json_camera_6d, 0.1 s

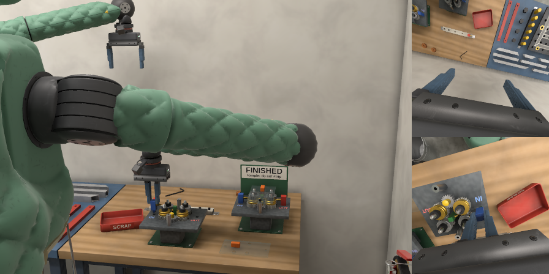R -174 209 1544, 3 97 25, -98 -3 20, 17. L -299 -271 1748, 2 97 26, -98 -3 19, 110. Base. Camera 718, -3 -97 -26
{"right": {"position": [-0.174, 0.209, 1.544], "rotation": [-0.201, 0.253, -0.946, -0.979, -0.027, 0.201], "gripper": 0.017}, "left": {"position": [-0.299, -0.271, 1.748], "rotation": [-0.194, 0.255, -0.947, -0.981, -0.027, 0.194], "gripper": 0.110}, "base": [0.000, 0.000, 0.000]}

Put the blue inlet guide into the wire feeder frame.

{"right": {"position": [-0.175, 0.215, 1.545], "rotation": [-0.201, 0.254, -0.946, -0.979, -0.026, 0.201], "gripper": 0.000}, "left": {"position": [-0.299, -0.271, 1.748], "rotation": [-0.194, 0.255, -0.947, -0.981, -0.027, 0.194], "gripper": 0.110}, "base": [0.000, 0.000, 0.000]}
